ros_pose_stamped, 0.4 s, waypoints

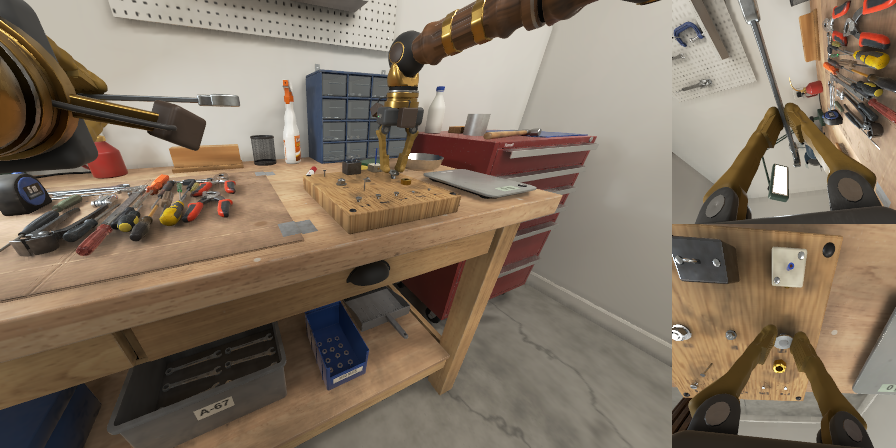R 607 -370 62, 3 0 -100, -20 -98 0, 19. L 482 81 183, 100 5 0, 0 0 -100, 4. Camera 173 -36 172, 82 -36 -44, -40 -92 1
right_pose: {position: {x: 0.6068, y: -0.3704, z: 0.0617}, orientation: {x: -0.995, y: 0.100, z: -0.014, w: 0.001}}
right_gripper: {position: 0.0190}
left_pose: {position: {x: 0.4820, y: 0.0809, z: 0.1834}, orientation: {x: -0.512, y: 0.486, z: -0.488, w: 0.514}}
left_gripper: {position: 0.0038}

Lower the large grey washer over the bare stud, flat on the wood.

right_pose: {position: {x: 0.6062, y: -0.3706, z: 0.0664}, orientation: {x: -0.995, y: 0.100, z: -0.012, w: 0.001}}
right_gripper: {position: 0.0185}
left_pose: {position: {x: 0.4817, y: 0.0810, z: 0.1839}, orientation: {x: -0.511, y: 0.487, z: -0.487, w: 0.514}}
left_gripper: {position: 0.0000}
